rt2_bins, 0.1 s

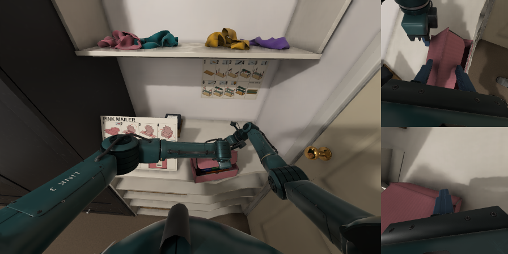R 614 -241 828, 23 49 -84, 48 -81 -34, 0. L 482 -194 911, 48 -29 -82, -87 -11 -47, 54. Base. Head -5 40. Camera 114 -7 1420, 76 -6 -64, -8 -100 0

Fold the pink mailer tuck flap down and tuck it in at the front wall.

0 128 128 128 128 128 128 254 127 128 123 129 127 128 147 128 128 128 128 128
